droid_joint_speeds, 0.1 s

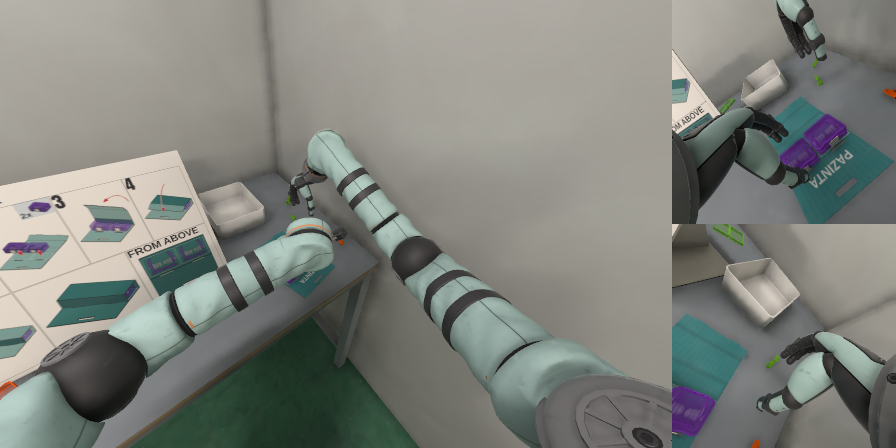R joints 69 29 -13 65 71 -106 36, 684 -207 107, -16 -4 -99, 94 29 -16, 61, tips 13 3 105, 18 76 105, 4 76 105. L joints 82 1 -60 70 60 -116 143, 552 -141 57, 10 -20 -98, -90 -43 0, 52, tips 13 -7 105, 17 -71 105, 3 -72 105. Torso joints 178. Base. Head -25 31. Camera 187 -40 521, 65 -36 -67, -41 -91 9

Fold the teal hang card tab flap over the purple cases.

[0.00, 0.00, 0.00, 0.00, 0.00, 0.00, 0.00, 0.24, 0.000, 0.000, 0.000, 0.000, 0.000, 0.000, 0.000, 0.000, 0.000, 0.19, -0.05, -0.14, -0.20, 0.11, 0.19, -1.01, 0.35, 0.000, 0.000, 0.000, 0.000, 0.000, 0.000, 0.000, 0.000, 0.000, 0.000, 0.000, 0.000, 0.00, 0.00, 0.00]
